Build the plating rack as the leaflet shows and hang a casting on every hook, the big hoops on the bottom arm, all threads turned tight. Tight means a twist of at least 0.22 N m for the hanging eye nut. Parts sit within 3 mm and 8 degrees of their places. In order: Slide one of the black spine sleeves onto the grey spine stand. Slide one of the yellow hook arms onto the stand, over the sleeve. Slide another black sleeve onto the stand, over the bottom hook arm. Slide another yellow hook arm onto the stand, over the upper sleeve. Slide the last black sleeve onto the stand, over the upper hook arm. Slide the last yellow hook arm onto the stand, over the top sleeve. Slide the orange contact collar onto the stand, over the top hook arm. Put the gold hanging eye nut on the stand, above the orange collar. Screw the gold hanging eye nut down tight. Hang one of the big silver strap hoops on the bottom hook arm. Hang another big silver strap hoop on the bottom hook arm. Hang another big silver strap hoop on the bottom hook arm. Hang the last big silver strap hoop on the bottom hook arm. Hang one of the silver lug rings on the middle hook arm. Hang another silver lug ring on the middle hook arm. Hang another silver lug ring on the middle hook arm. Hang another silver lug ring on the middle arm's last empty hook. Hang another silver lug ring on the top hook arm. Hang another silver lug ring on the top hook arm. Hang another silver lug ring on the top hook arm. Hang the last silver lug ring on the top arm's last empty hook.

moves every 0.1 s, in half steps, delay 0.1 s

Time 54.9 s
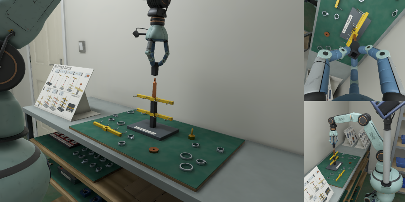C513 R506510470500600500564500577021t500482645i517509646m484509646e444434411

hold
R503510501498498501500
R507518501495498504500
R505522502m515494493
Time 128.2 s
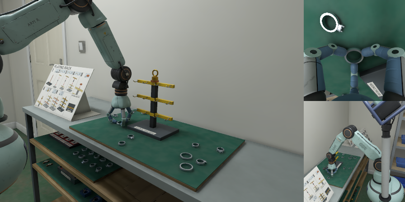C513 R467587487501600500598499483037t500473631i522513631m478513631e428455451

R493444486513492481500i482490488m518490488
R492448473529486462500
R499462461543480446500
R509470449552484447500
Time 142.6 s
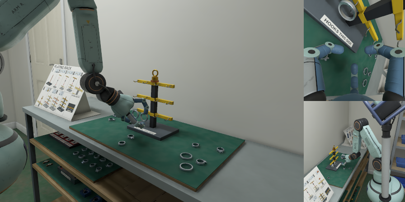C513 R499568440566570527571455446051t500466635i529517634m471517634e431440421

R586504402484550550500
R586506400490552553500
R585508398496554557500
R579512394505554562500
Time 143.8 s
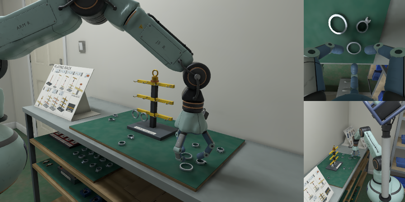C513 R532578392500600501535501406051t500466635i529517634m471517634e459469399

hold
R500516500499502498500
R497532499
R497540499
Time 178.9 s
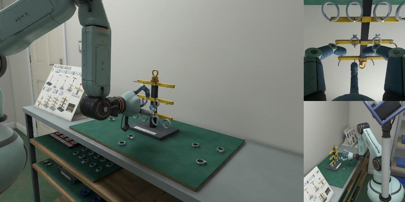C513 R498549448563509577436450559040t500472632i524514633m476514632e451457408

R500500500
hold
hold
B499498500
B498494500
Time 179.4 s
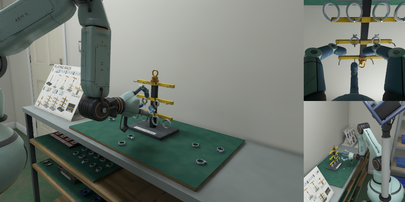C513 R498549448563509577436450558040t500472632i524514633m476514632e451457408

B498490500
B497486500
B495483500
B494479500
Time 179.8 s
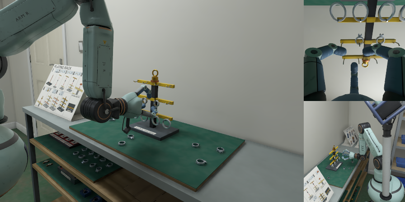C513 R501549444563509577436450558040t500472632i524514633m476514632e453457405

B493476500
B492474500
B492471500
B491468500
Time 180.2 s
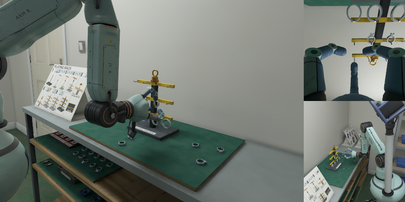C513 R508549433563509577436450558040t500472632i524514633m476514632e461457393

R502500499 B490466500
B490465500
B490464500
B490463500
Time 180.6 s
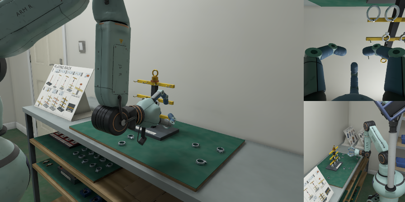C513 R517549421563509577436450558040t500472632i524514633m476514632e468457383

B489462500
B489462500
B490463500
B490464500
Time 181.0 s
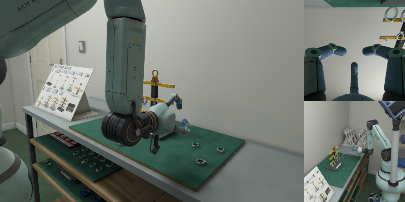C513 R528549405563509577436450558040t500472632i524514633m476514632e480457365

B490465500
B490466500
B491468500
B492471500
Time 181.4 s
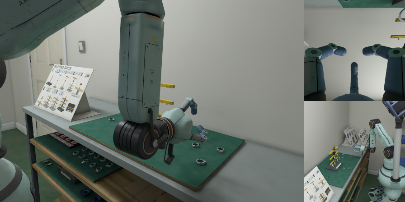C513 R535549394563509577436450558040t500472632i524514633m476514632e487457356

B493474500
B493477500
B494480500
B495484500
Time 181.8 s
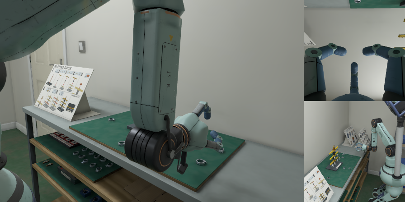C513 R542549383563509577436450558040t500472632i524514633m476514632e495457343

B497487500
B498491500
B498495500
hold
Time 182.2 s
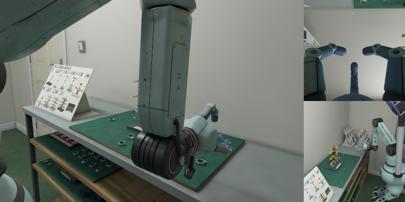C513 R545549379563509577436450558040t500472632i524514633m476514632e497457340

hold
hold
hold
hold
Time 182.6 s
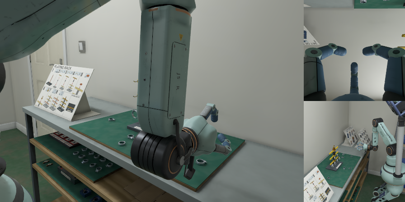C513 R545549380563509577436450558040t500472632i524514633m476514632e497457340

hold
R504502509491500500500
R510506517479500499500
R516512530461500496500
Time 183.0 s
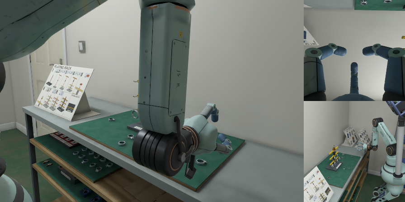C513 R546550381563513577436453561040t500472632i524514633m476514632e497456340

R522516543443502496500
R528522555428502497500
R533526566416500500500
R540532576413498508500
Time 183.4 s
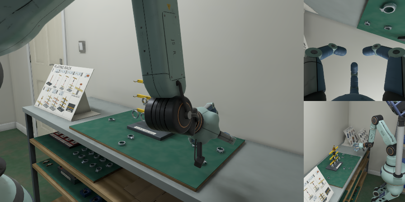C513 R551555390564543564435487575040t500472632i524514633m476514632e486447349

R543536586414498519500
R542540589422498532500
R541542591429498542500
R535538574442500545500
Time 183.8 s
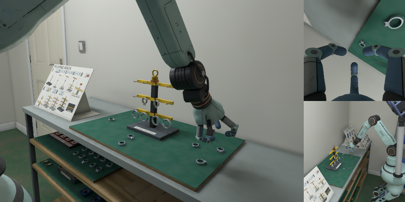C513 R562566410548585522430522568040t500472632i524514633m476514632e480449368

R530534559456502547500
R522532547469500546500
R519532540482494546500
R516530534494492545500
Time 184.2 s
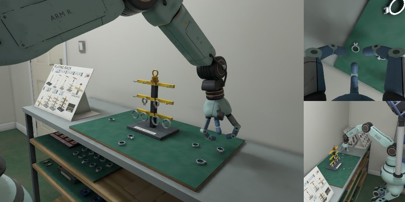C513 R566574421515599499423512562040t500472632i524514633m476514632e491474379

R513524523501492530500
R509516514504494514500
R503508507
R501502502500500500500
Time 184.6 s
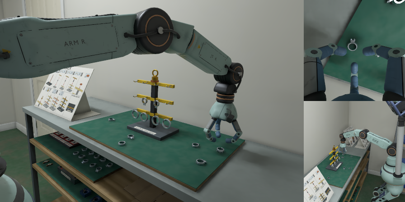C513 R567578425500600500419500559040t500472632i524514633m476514632e497489380

hold
hold
R501506497
R503512496500502500500
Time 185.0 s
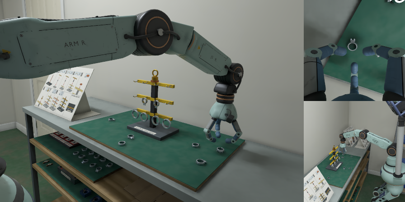C513 R567578425500600500419500559040t500472632i524514633m476514632e497490380

R506518495500504500500
R506522493500506500500
R505528496
R503532496500504500500
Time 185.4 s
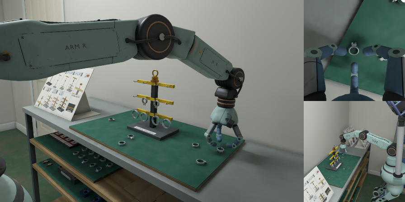C513 R568582424500600500421500562040t500472632i524514633m476514632e498493380

R501528497
R502520499
R500510500
R500504500
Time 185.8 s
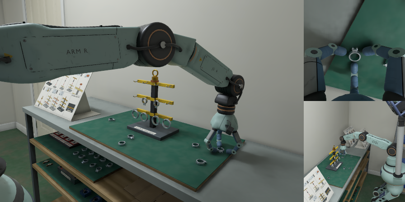C513 R569588423500600500422500563040t500472632i524514633m476514632e499497380

hold
hold
Rt500507500i495497500m505497500
Rt500512500i490494500m510494500
Rt500501499i498499499m502499499
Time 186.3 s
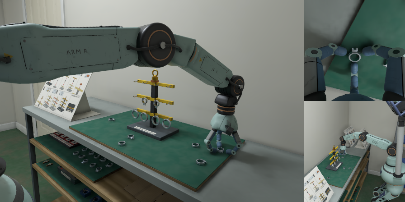C513 R569588423500600500422500563034t500476633i522513633m478512632e499497380

Rt500505497i492495495m508496495
Rt500510493i485491489m515492489
Rt500515491i481489485m519489485
R500498500i482490487m517490488
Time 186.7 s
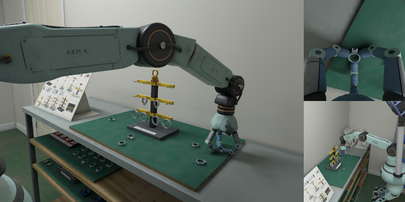C513 R569588423500600500422500563023t500481631i517510630m483510630e499497380

R500484500
R498468501501500497500
R490448502503504492500m517490487
R480436505507510486500
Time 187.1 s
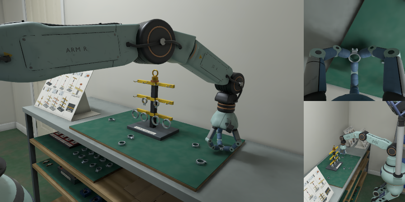C513 R569583424502600500422501563023t500481631i517510631m483510630e497488380

R466446507516516477500
R453462509525520468500
R447470509526520466500
R433472514537520465500
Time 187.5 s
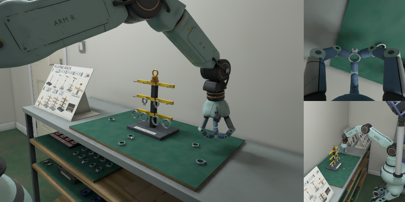C513 R562573425519598511430506571023t500481631i517510631m483510630e488467378

R412468519552520460500
R398464517560520458500
R389462522564516461500
R384464530570510465500
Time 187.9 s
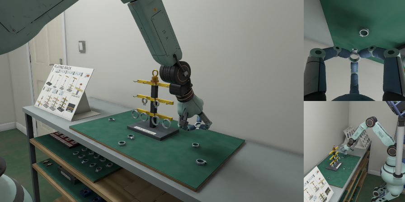C513 R545565430550578538443496582023t500481631i517510631m483510630e473447374

R387464531579504470500
R401464533577498477500
R418468537570494480500
R442476536555492485500
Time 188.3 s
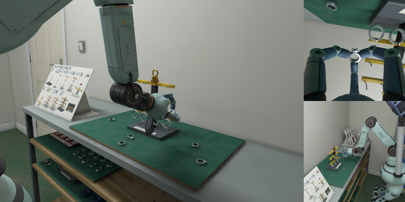C513 R519554439565530570442461571023t500481630i517510631m483510630e467451385

R468484531535492490500
R488492521519494493500
R498498510
hold
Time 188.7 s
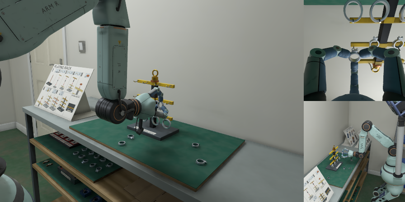C513 R513549444563509577436450559023t500481630i517510631m483510630e468457390

hold
hold
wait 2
R501502502
hold
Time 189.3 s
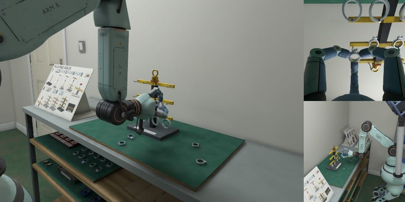C513 R513550444563508577436450558023t500481631i517510631m483510630e469458390

hold
hold
R513500509498502501500
R526500519496504502500
R526502523
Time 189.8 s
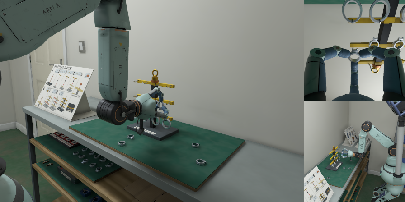C513 R514550445564509577436450559023t500481631i517510631m483510630e469458390

R522506523
R516508519498500501500
R512508516
R510510511
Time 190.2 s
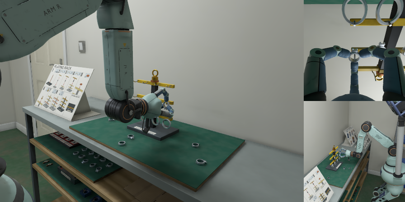C513 R519551450564510576437451560023t500481631i517510631m483510630e469459390

R505512506
hold
R500502500
hold
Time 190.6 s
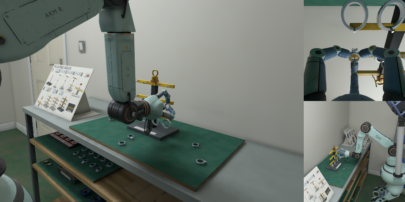C513 R520553452564511576437451560023t500481631i517511631m483510630e470461391

hold
Rt500506497i490494494m509495494
Rt500499500i499500500m501500500
Rt500498500i502501500m498501500
Rt500496500i504502500m497502500
Rt500493500i506503500m494503500
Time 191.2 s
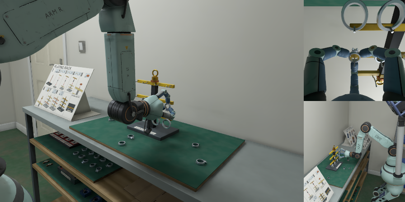C513 R520553452564511576437451560027t500479631i519512631m482511631e470461391

Rt500493501i506503501m494503501
Rt500496501i503501501
Rm498501501
R495498494
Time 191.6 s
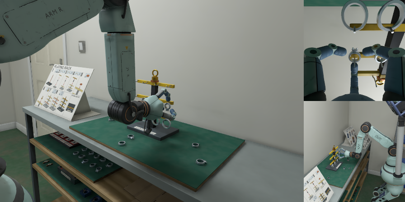C513 R520553452564511576437451560039t500472632i524514632m476514632e470461391

R486496484m500500501
R470492470498500501500
R450488459493498503500
R427490468479490503500
